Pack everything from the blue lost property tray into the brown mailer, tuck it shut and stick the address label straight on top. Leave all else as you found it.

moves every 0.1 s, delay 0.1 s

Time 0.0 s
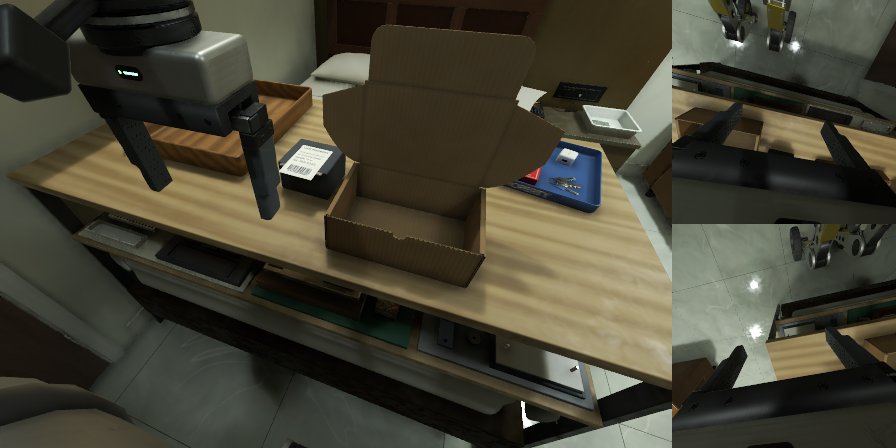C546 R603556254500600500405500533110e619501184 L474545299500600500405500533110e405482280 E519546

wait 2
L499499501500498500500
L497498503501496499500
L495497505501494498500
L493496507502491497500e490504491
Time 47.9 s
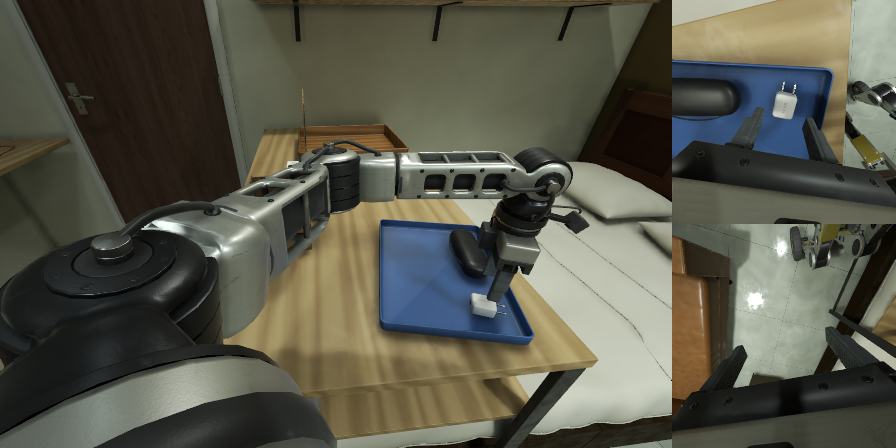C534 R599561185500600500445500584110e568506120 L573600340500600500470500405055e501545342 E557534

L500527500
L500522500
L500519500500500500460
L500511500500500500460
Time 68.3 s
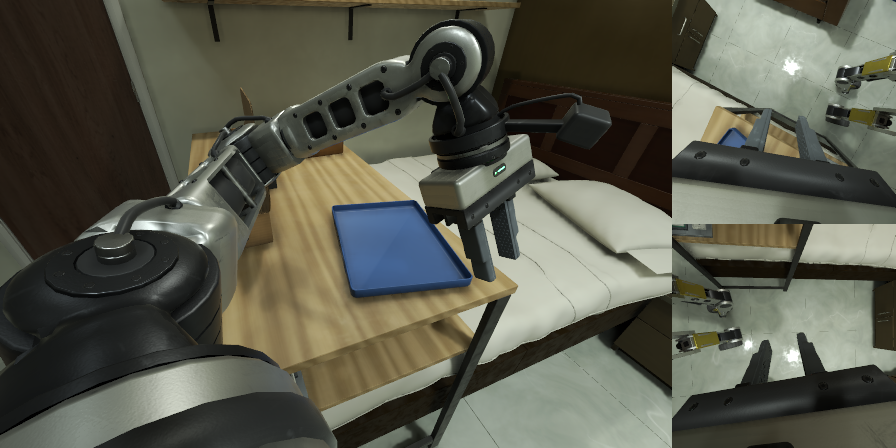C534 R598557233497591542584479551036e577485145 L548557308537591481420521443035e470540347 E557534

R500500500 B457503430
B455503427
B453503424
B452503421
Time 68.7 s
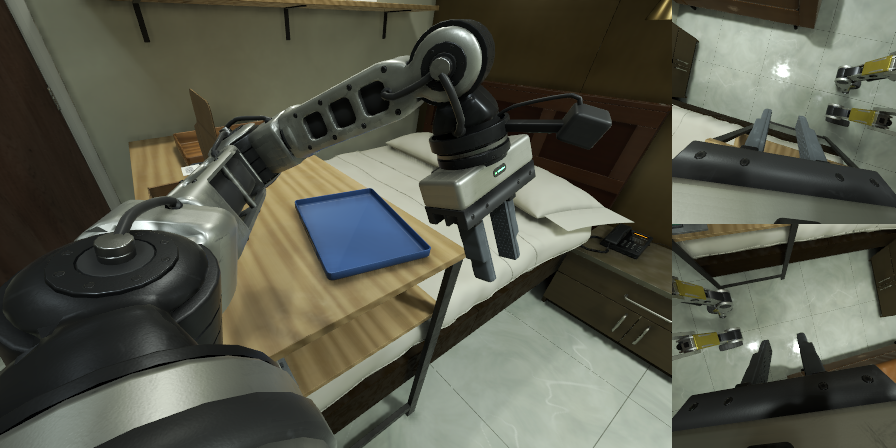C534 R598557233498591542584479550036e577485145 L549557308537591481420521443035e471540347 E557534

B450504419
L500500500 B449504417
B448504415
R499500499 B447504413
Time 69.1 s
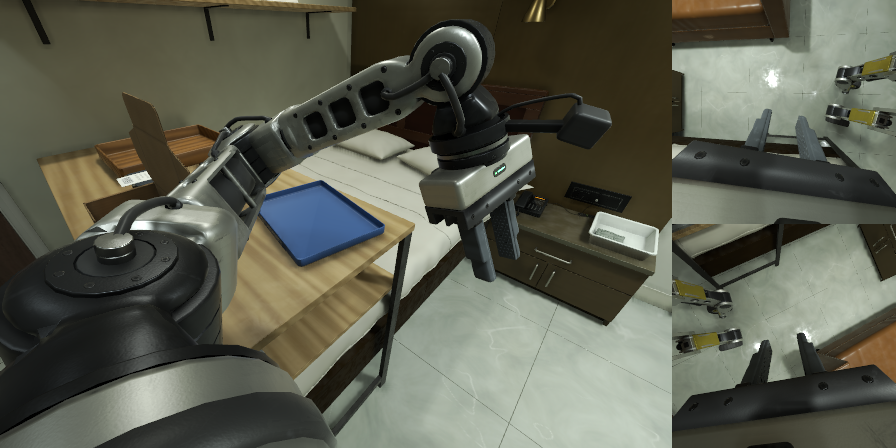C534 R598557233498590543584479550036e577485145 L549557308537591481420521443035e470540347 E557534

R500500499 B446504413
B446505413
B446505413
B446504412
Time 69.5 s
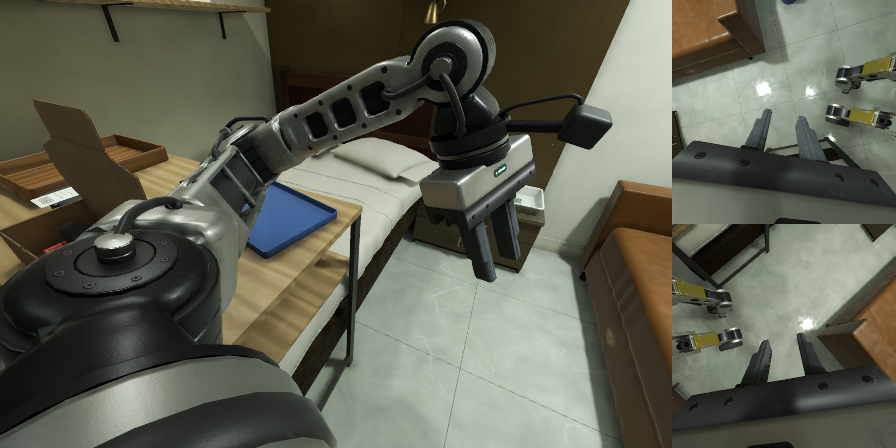C534 R598557233498590543584479550036e577485145 L549557308537591481420521443035e471540347 E557534

B447504413
B448504414
B448504416
B449504418
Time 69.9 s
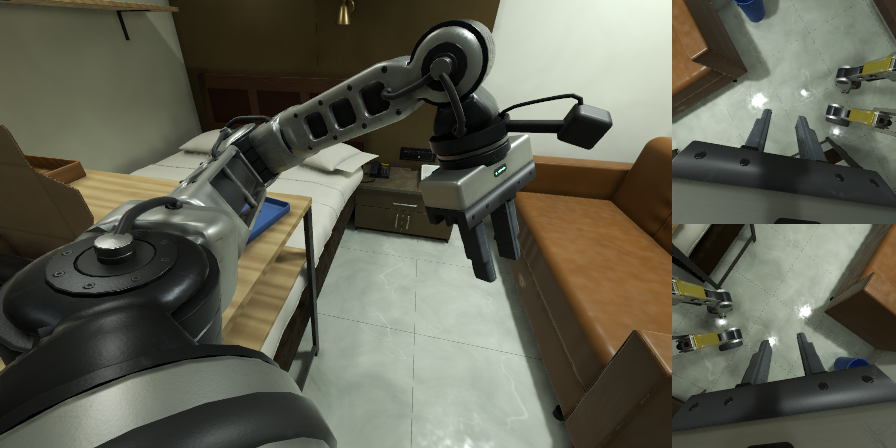C534 R598557233498590543584479550036e577485145 L549557308537591481420521443035e471540347 E557534

B451504420
B453503422
L500500501 B454503425
R500500501 B456503428
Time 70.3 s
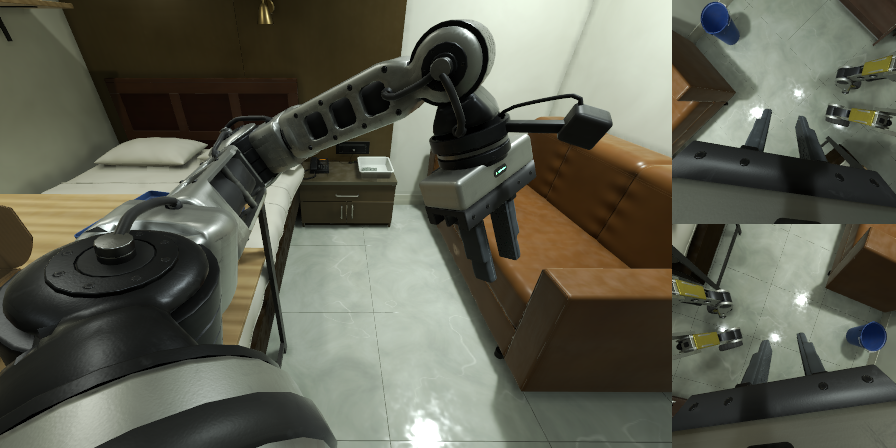C534 R598557233498590543584479550036e577485144 L549557308537591481420521443035e471540347 E557534

B458503432
B460502436
B463502440
B466502444
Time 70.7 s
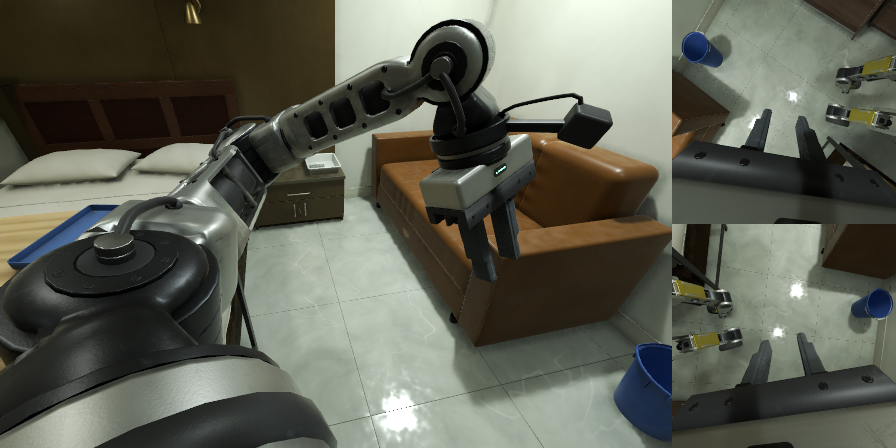C534 R598557233498590543584479550036e577485144 L549557308537591481420521443035e471540347 E557534

B468501448
B471501453
R500500500 B474501459
L500500501 B478501464
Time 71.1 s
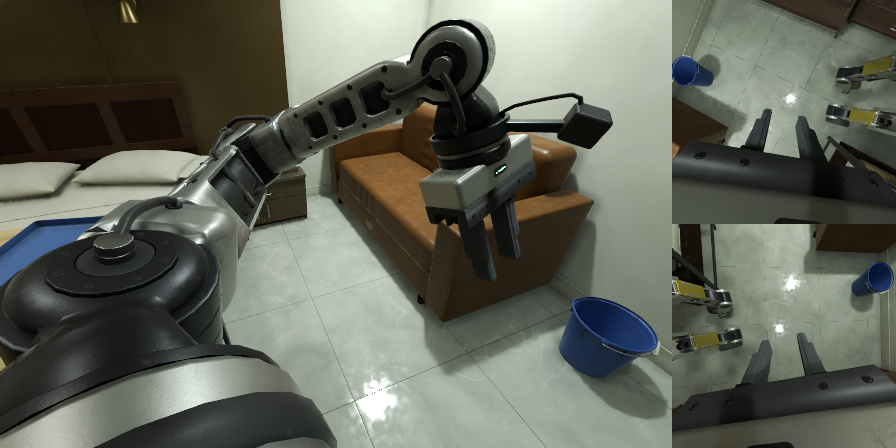C534 R598557233498590543584479550036e577485145 L549557308537591481420521443035e471540347 E557534

B481500469
B485500474
L500500500 B488500480
R500500501 B491500486
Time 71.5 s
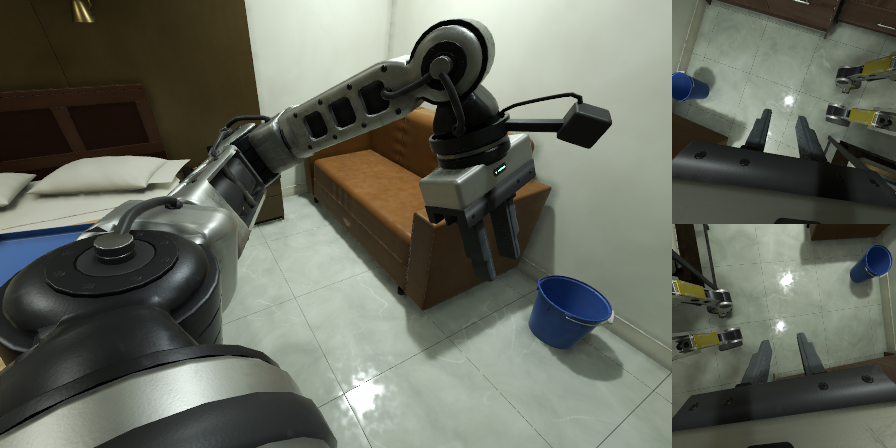C534 R598556233498590543584479550036e577485145 L549556308537591481420521443035e471540347 E557534

R500500502500499500500 L499501501 B495500492
B497500497
B495500501
B489500505
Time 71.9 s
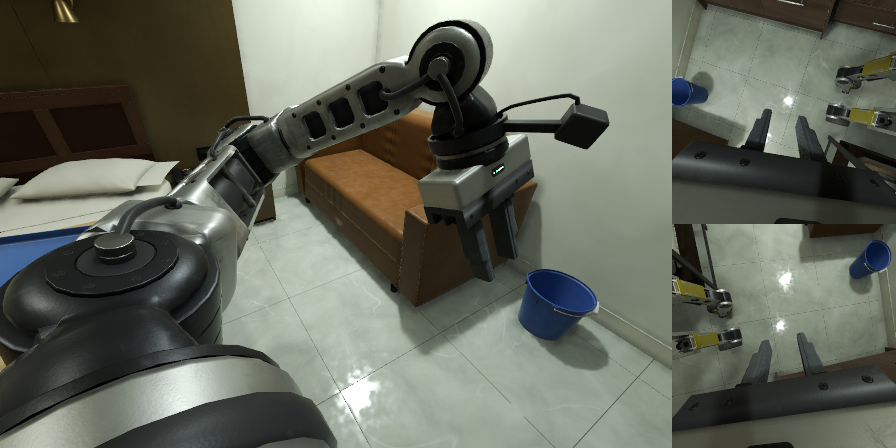C534 R598556234497590543584479551036e577485145 L548557308537591481420521443035e470540347 E557534

B481500507
B474500509
B467500511
B460500514
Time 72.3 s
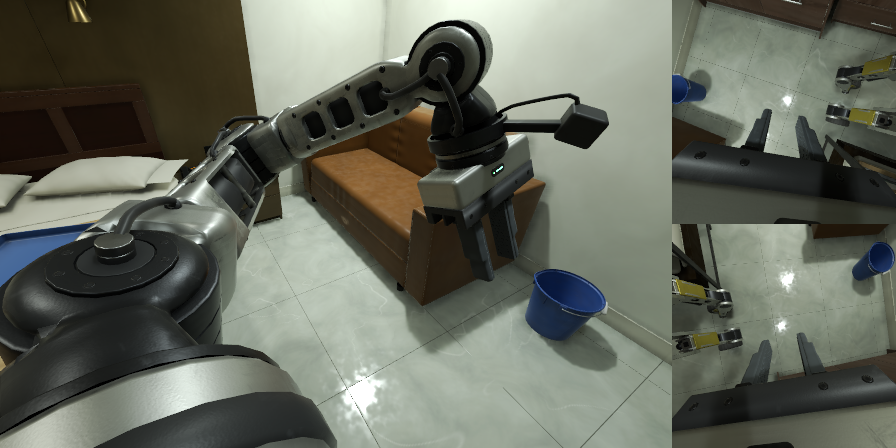C534 R598557234497591542584479551036e577485145 L548557308537591481420521443035e470540347 E557534

B454499517
B449499519
B444499520
L499499500500499500500 B439499521
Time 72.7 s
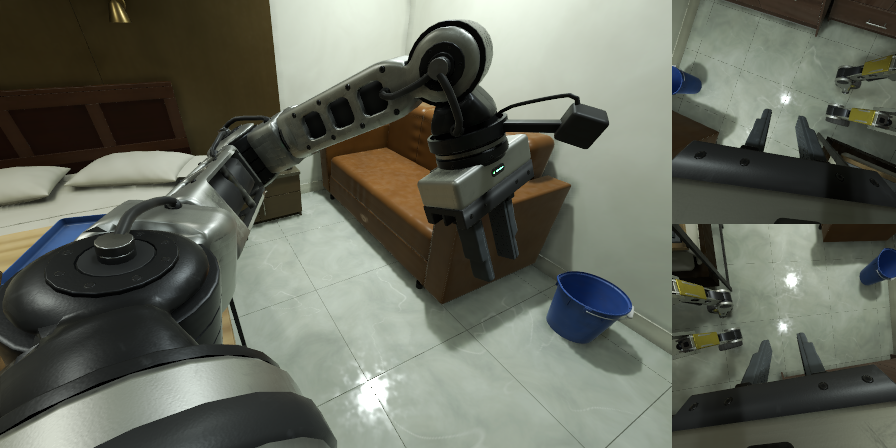C534 R598557234497590542584479551036e577485145 L548557308537591481420521443035e470540347 E557534

R499500500 B435499523
B432498524
L500500500 B430498525
B428498526
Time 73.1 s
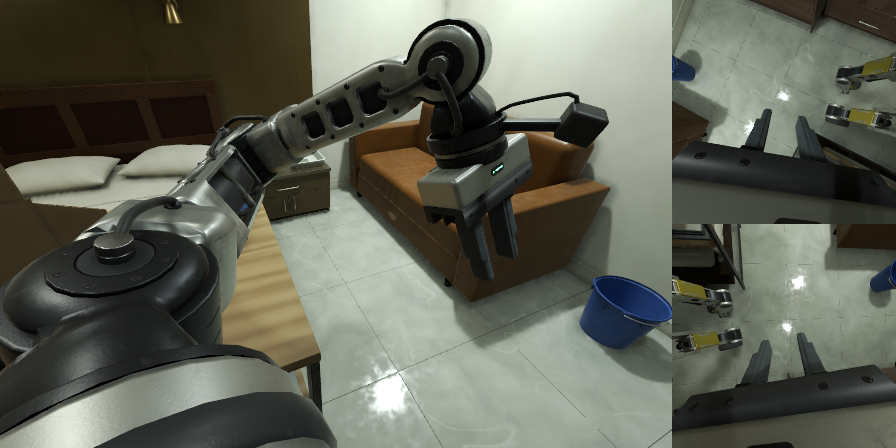C534 R598557234497591542584479551036e578485145 L548556308538591481421521443035e470540347 E557534

B427498527
B427498526
B427499526
B428499526
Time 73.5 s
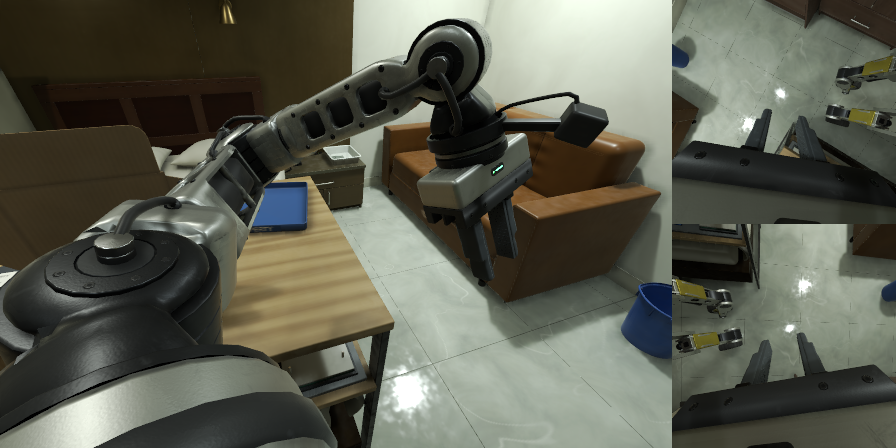C534 R598557234497591542584479551036e578485145 L548556308538591481421521443035e470540347 E557534

B430498525
B432498524
B435498523
B439499522
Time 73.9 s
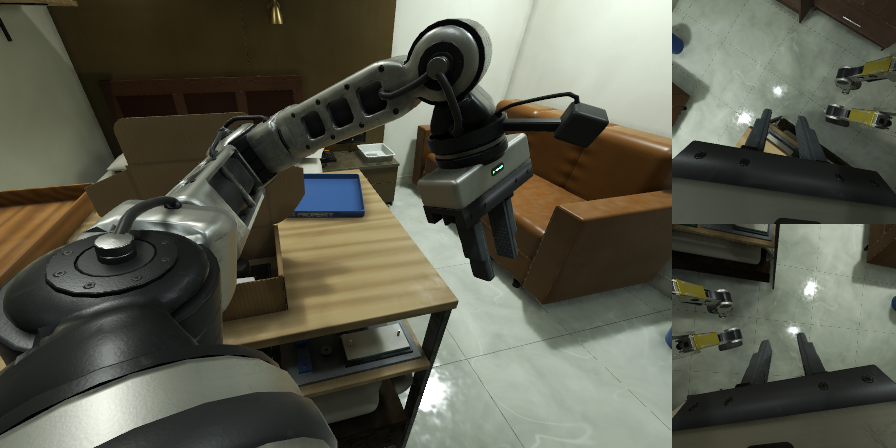C534 R598557234497590542584479551036e578485145 L548556308538591481421521443035e470540347 E557534

B444499520
B449499519
B455499517
B461500514
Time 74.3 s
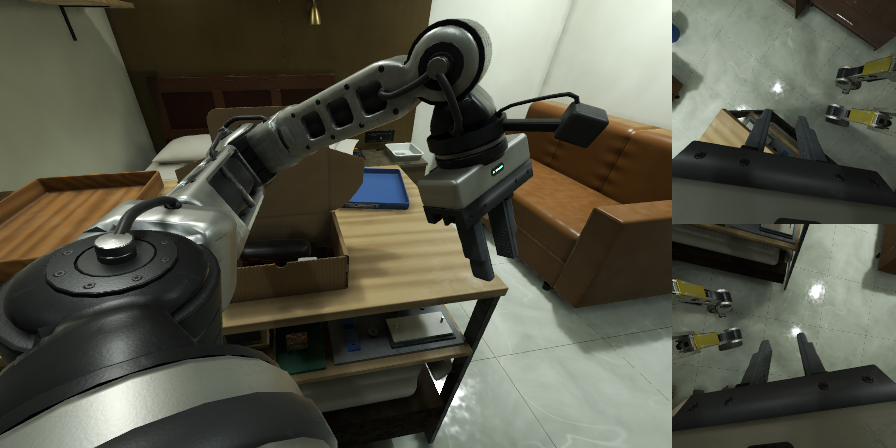C534 R598557234497590542584479551036e578485145 L548556308538591481421521443035e470540347 E557534

R501500500 B467500511
B473500509
B481500507
B488500505
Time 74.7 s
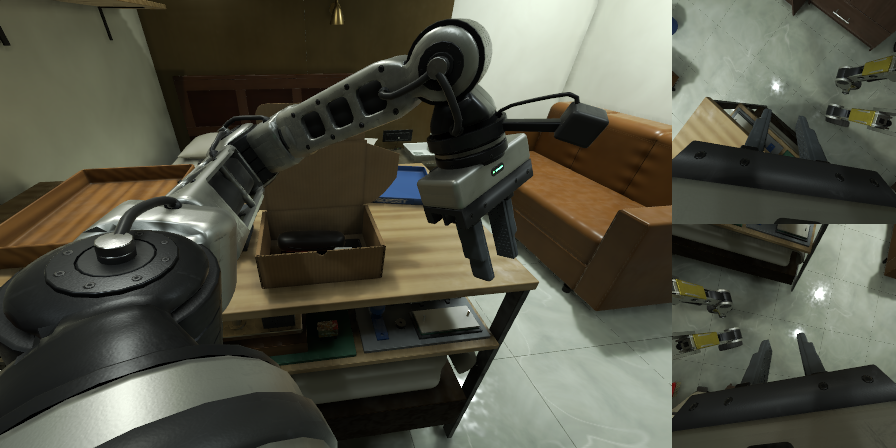C534 R598556234498590543584479551036e578485145 L548556308538591481421521443035e470540347 E557534

hold
hold
hold
hold
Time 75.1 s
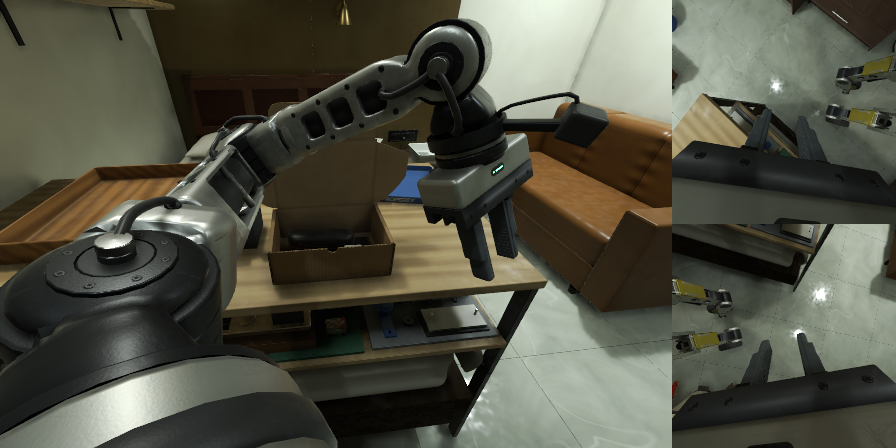C534 R598556234497590543584479550036e577485145 L548556308538591481421521443035e470540347 E557534

L500500500
hold
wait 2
B501500505
B504500513
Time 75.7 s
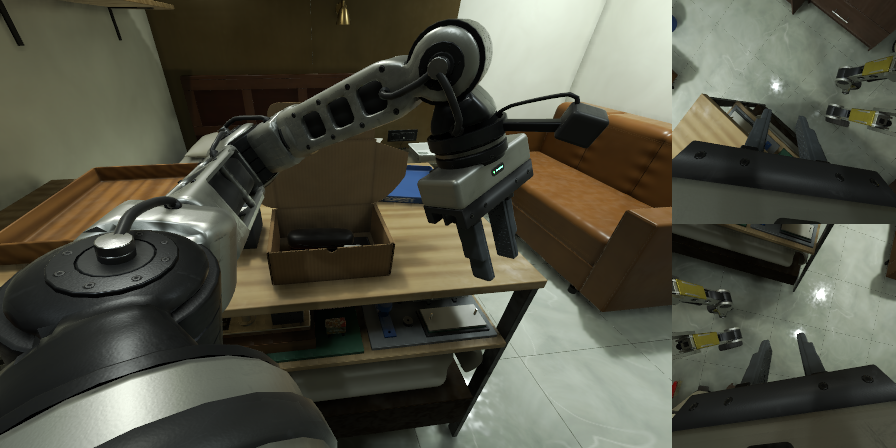C534 R598556234497590543584479551036e577485145 L548557308538591481421521443035e470540347 E557534

B506500523
L500500501 B509500532
R500500501 B511500540
B513501548
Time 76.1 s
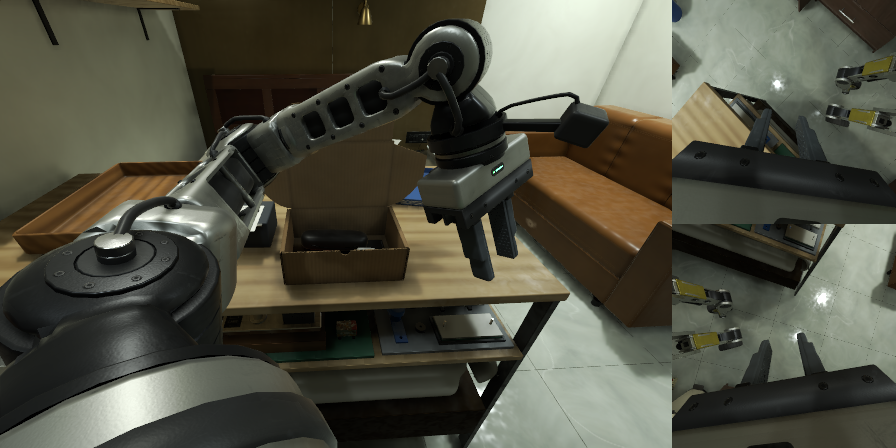C534 R598556234497590543584479551036e576485143 L548556308538591481421521443035e472540347 E557534

B515501556
L499500501 B517501564
R500500501 B519501569
B520501574
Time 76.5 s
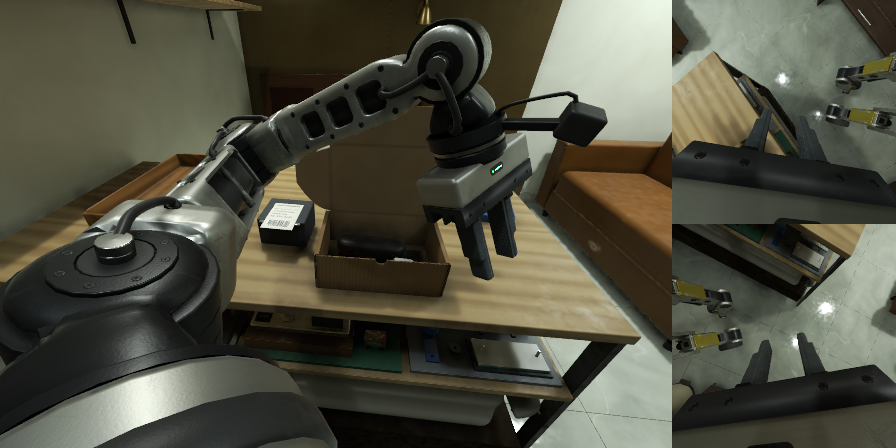C534 R598557234497590542584479551036e575485142 L548556309538591481421521443035e472540347 E557534

B521502578
B521502581
B522502582
B522501583
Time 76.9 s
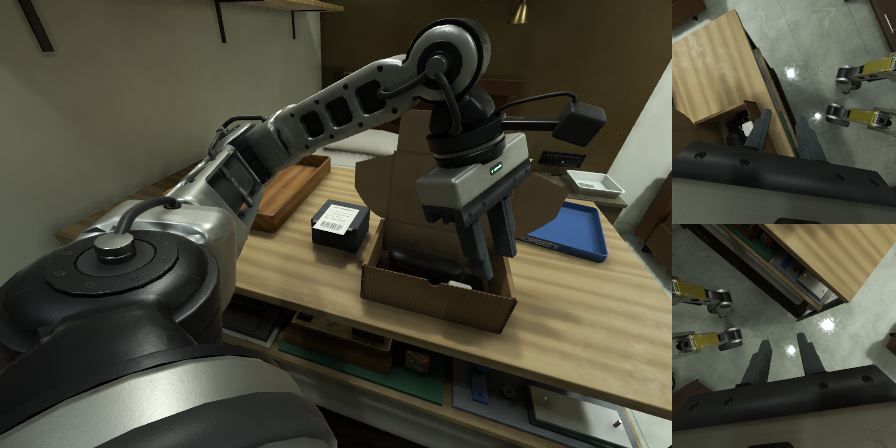C534 R598557234497591542584479551036e574485142 L548556309538591481421521443035e473540347 E557534

B522501583
B522502581
B521502578
B520502575
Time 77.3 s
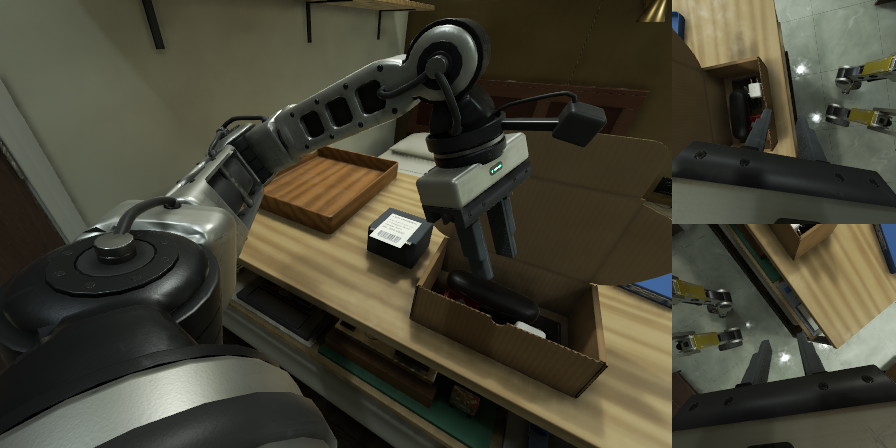C534 R598557234497591542584479551036e574485142 L548556309538591481421521443035e472540347 E557534

B519501571
B517501565
B515501558
B514501550
